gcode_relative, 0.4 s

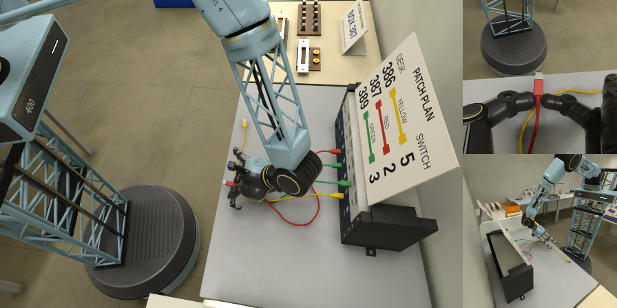R 568 -119 892, -52 37 -77, 42 89 14, 6, tips 0 -18 158, 30 103 173, 0 11 160, -30 99 175. Camera 586 -493 1625, -2 55 -83, 99 -11 -9

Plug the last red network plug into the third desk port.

G91 G1 X0.8 Y7.3 Z4.5 A0.0 B0.0 C0.0 S0.0
